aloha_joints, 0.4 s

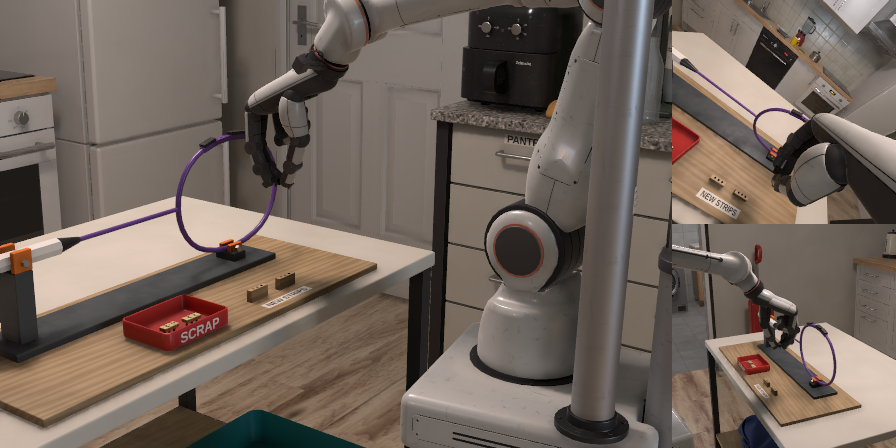R joints 11 -21 126 -12 44 -14, 505 -72 195, 0 -3 -100, 99 -17 1, 8, tips 22 52 176, 33 81 178, 9 81 178, -14 60 80, -31 59 73. Torso joints 387. Base. Camera -267 1285 585, 42 -86 -29, -90 -44 1
[0.200, -0.373, 2.197, -0.207, 0.767, -0.238, 0.06, 0.022, 0.052, 0.176, 0.033, 0.081, 0.178, 0.009, 0.081, 0.178, -0.014, 0.060, 0.080, -0.031, 0.059, 0.073, 0.387, 0.000, 0.000, 0.000]

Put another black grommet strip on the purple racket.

[0.200, -0.258, 1.914, -0.300, 0.969, -0.294, 0.00, 0.023, 0.068, 0.171, 0.032, 0.073, 0.175, 0.008, 0.072, 0.174, -0.014, 0.061, 0.079, -0.031, 0.059, 0.073, 0.387, 0.000, 0.000, 0.000]
